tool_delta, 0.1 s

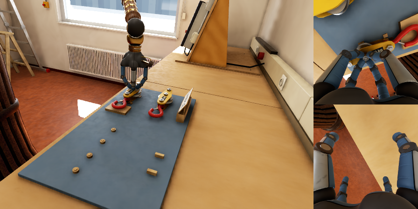R -423 163 -3, 1 100 -1, 2 -1 -100, 195, tips 0 -110 179, 109 0 179, 0 109 179, -109 0 179. L -88 386 921, 0 100 1, 4 1 -100, 14, tips 0 17 179, 18 -1 179, -1 -16 179, -17 -1 178. Base. Camera 1416, 4 47 88, 100 -8 0

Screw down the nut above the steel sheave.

R500500500i500500500m500500500 L500502499500500547486t500489494i484502491m503517490r514502492 B500500500
